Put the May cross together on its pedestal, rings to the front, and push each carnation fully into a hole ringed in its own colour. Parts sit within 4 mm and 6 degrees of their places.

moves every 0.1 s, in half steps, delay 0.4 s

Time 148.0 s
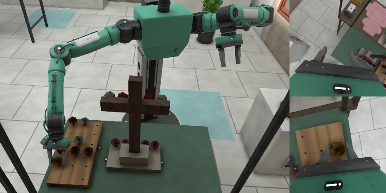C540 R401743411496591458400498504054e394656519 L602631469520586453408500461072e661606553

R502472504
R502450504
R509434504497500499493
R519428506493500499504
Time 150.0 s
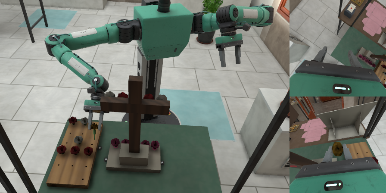C540 R451691421495548413400499505033e386649532 L602631469520586453408500461072e661606553

R566444550460500501500e523510462
R561448553461500503500
R558450555462500501500
R554456557462498501500
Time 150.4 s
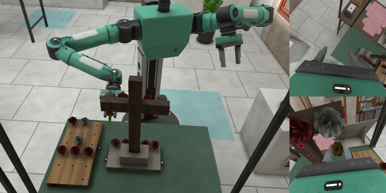C540 R468677429496523403400500504033e389651527 L602631469520586453408500461072e661606553

R550456555462498502500
R546458550462500502500
R544462540464500501500
R542464527467500502500e539516458
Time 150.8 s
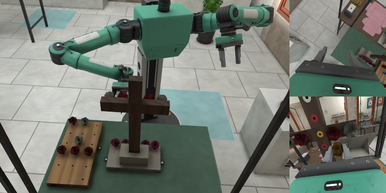C540 R481667440497495400400500503033e394654520 L602631469520586453408500461072e661606552

R537468500471500502500
R528474476478500501500
R516484462487500500500
R506492460
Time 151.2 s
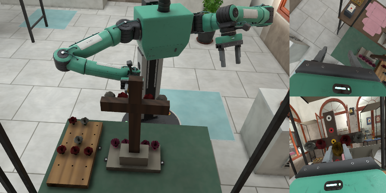C540 R490659449498470405400499503033e400659513 L602631469520586453408500461072e661606552

R500496475
hold
hold
hold
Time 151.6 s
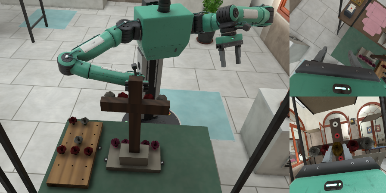C540 R495655444498457410400499503033e406661506 L602631469520586453408500461072e661606552

hold
hold
hold
R500500504
hold
